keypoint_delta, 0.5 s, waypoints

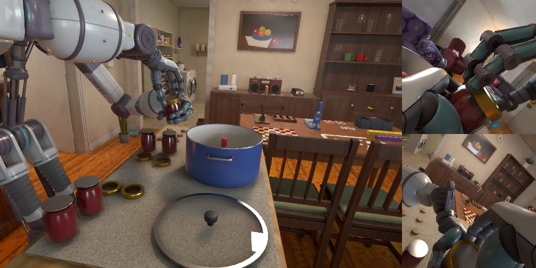R -106 151 873, 19 96 21, 46 -28 85, 63, tips 21 15 153, 34 98 155, 9 97 155. L -112 224 853, -45 27 -85, -87 6 48, 30, tips 21 -27 153, 33 -84 154, 8 -71 154. Base. Camera 442, 1 32 95, 100 -4 0

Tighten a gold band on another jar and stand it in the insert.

R499499499481495544526504455t502533494i498484498m500484496 L493500502534500479510500500t501490498i500503500m500503499 B500500500
